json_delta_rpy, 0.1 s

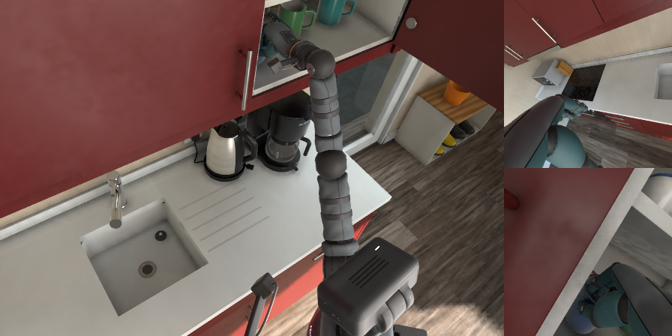R 383 -580 867, 48 -40 -78, 45 -65 61, 0, tips 19 44 123, 20 66 129, 5 53 120, -11 50 116, -36 121 88. L 370 183 827, 0 0 -100, -100 0 0, 96, tips 15 12 123, 21 -106 124, 4 -106 125, -13 -107 122, -28 -104 102. Camera 319 309 1484, 2 -63 -78, -98 -16 10

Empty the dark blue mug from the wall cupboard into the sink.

{"right": {"position": {"x": -6.4, "y": 5.3, "z": 4.1}, "rotation": {"roll": 0.2, "pitch": 0.0, "yaw": 0.9}}, "left": {"position": {"x": -0.1, "y": 0.8, "z": 0.0}}}
